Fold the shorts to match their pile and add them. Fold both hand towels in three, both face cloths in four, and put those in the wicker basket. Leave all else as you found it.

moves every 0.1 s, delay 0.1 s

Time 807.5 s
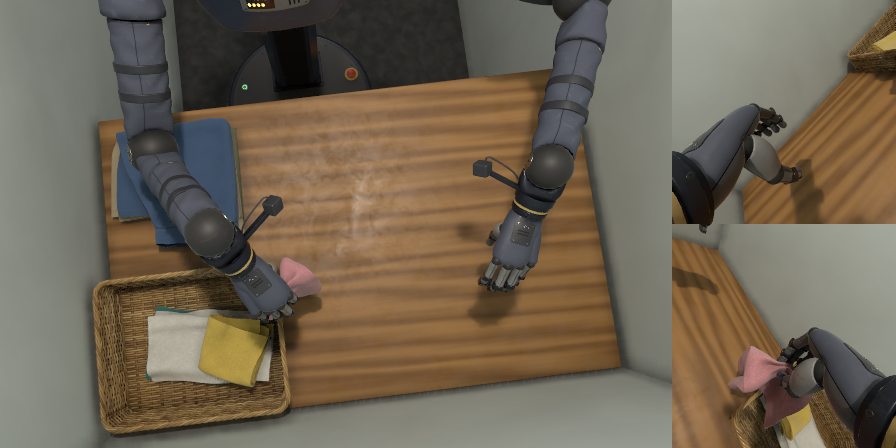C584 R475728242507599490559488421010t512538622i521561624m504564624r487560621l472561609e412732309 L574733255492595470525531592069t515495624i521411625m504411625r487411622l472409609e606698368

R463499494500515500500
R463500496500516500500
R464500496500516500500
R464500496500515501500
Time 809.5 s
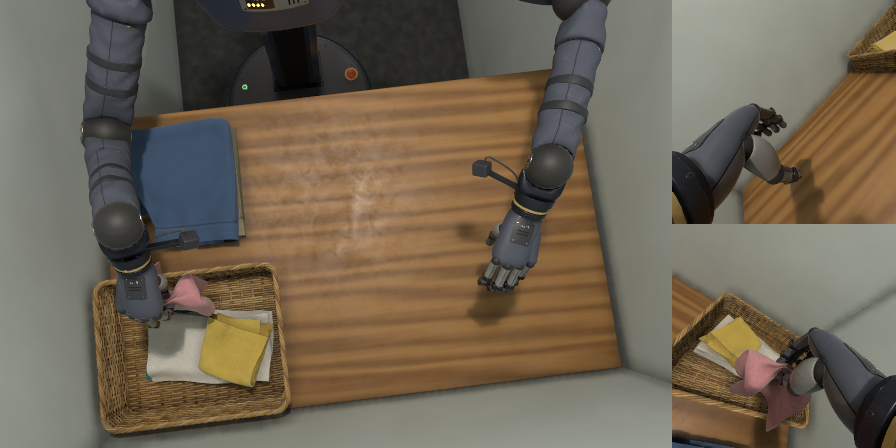C584 R422731237500599490500490401008t511538623i521559625m504563625r488558623l472558609e388736318 L574733255492595470525531592069t515495624i521411625m504411625r487411622l472409609e606698368

hold
hold
Rm500494498
hold
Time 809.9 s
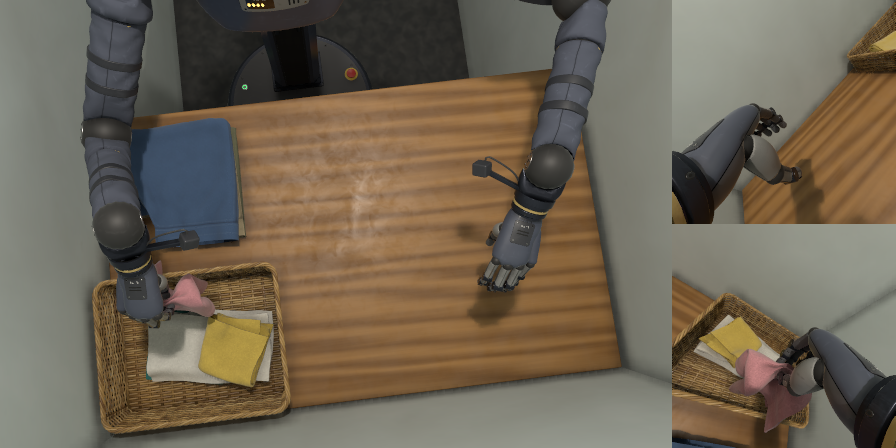C584 R422731237500599490500490401008t511538623i521560625m504563625r487558622l472558609e388736318 L574733255492595470525531592069t515495624i521411625m504411625r487411622l472409609e606698368

hold
hold
hold
hold
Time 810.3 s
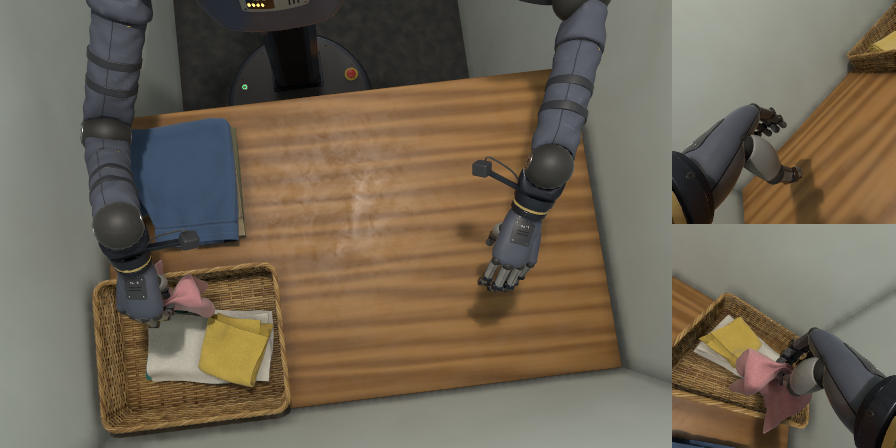C584 R422731237500599490500490401008t511538623i521560625m504563625r487558622l472558609e388736318 L574733255492595470525531592069t515495624i521411625m504411625r487411622l472409609e606698368

hold
hold
hold
hold
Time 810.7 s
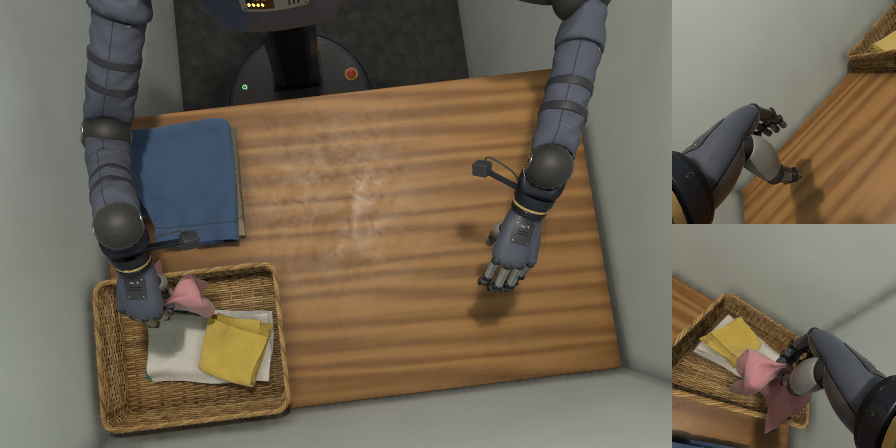C584 R422731237500599490500490401008t511538623i521560625m504563625r487558622l472558609e388736318 L574733255492595470525531592069t515495624i521411625m504411625r487411622l472409609e606698368

hold
R495504501500501500500
R490508502501502500500
R484514502502503499500
